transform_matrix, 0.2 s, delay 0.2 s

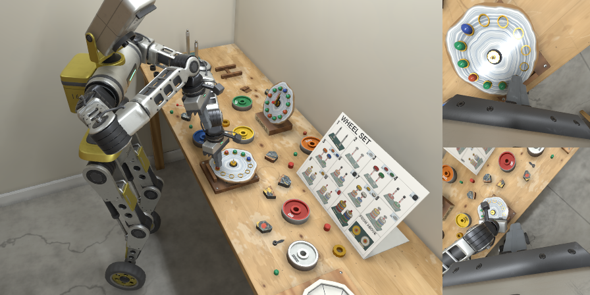R 417 -237 341, 29 -4 -96, -14 -99 0, 0. L 446 -132 75, 11 -5 -99, -43 -90 -1, 0. Base. Camera 541 -1175 1088, -6 74 -66, 99 10 2
right matrix: 0.946 -0.145 0.291 0.417 -0.139 -0.989 -0.040 -0.237 0.293 -0.002 -0.956 0.341; gripper: 0.000
left matrix: 0.894 -0.434 0.115 0.446 -0.432 -0.901 -0.047 -0.132 0.124 -0.008 -0.992 0.075; gripper: 0.000
base: 0.000 0.000 0.000

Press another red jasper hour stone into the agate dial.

right matrix: 0.946 -0.145 0.291 0.417 -0.139 -0.989 -0.041 -0.237 0.293 -0.002 -0.956 0.341
left matrix: 0.894 -0.433 0.115 0.446 -0.431 -0.901 -0.047 -0.132 0.124 -0.007 -0.992 0.062
